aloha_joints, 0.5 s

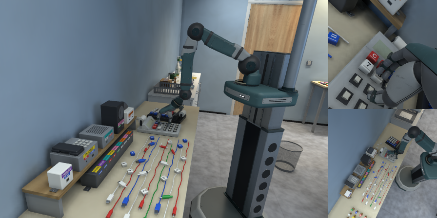R joints 29 57 125 -39 0, 462 -203 856, 2 -1 -100, 88 -48 2, 34, tips 15 21 124, 24 70 124, 7 71 124. Torso joints 777. Base. Camera 846 963 1373, -29 -90 -32, -96 29 5
[0.502, 0.987, 2.174, -0.684, -0.001, 0.35, 0.015, 0.021, 0.124, 0.024, 0.070, 0.124, 0.007, 0.071, 0.124, 0.777, 0.000, 0.000, 0.000]

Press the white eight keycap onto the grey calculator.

[0.502, 1.004, 2.160, -0.666, -0.001, 0.39, 0.015, 0.022, 0.124, 0.024, 0.075, 0.126, 0.006, 0.074, 0.126, 0.775, 0.000, 0.000, 0.000]
